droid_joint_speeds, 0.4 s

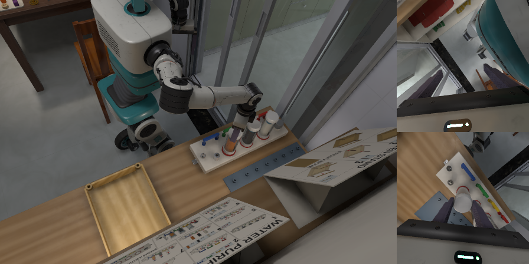R joints 43 133 -62 122 -68 67 49, 193 -533 189, 0 0 -100, 84 55 0, 56. L joints 145 -2 -112 118 -41 53 -31, 241 -39 228, 1 0 -100, -84 54 -1, 128. Torso joints 381. Base. Camera -366 -873 1164, 37 37 -85, 80 -60 9

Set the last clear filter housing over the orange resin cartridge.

[-0.31, 0.13, 0.06, 0.00, 0.19, -0.25, 1.87, 0.64, 0.00, 0.00, 0.00, 0.00, 0.00, 0.00, 0.00, 0.00, 0.001, 0.000, 0.000, 0.000]
